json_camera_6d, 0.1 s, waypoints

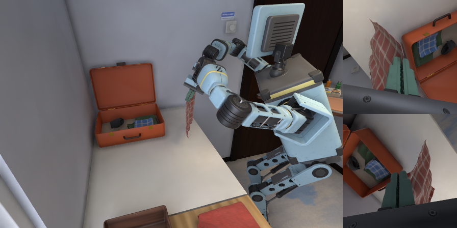R 150 -198 1231, -40 77 50, 89 46 -1, 2. L 89 -82 1036, -35 70 62, -89 -46 1, 2. Base. Camera 773, -3 -86 -50
{"right": {"position": [0.150, -0.198, 1.231], "rotation": [0.243, -0.438, 0.865, 0.886, 0.464, -0.014], "gripper": 0.002}, "left": {"position": [0.089, -0.082, 1.036], "rotation": [-0.295, 0.549, -0.782, -0.888, -0.459, 0.012], "gripper": 0.002}, "base": [0.000, 0.000, 0.000]}

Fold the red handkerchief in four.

{"right": {"position": [0.150, -0.199, 1.233], "rotation": [0.246, -0.437, 0.865, 0.884, 0.466, -0.016], "gripper": 0.000}, "left": {"position": [0.089, -0.082, 1.036], "rotation": [-0.290, 0.541, -0.789, -0.888, -0.461, 0.010], "gripper": 0.000}, "base": [0.001, 0.000, 0.000]}
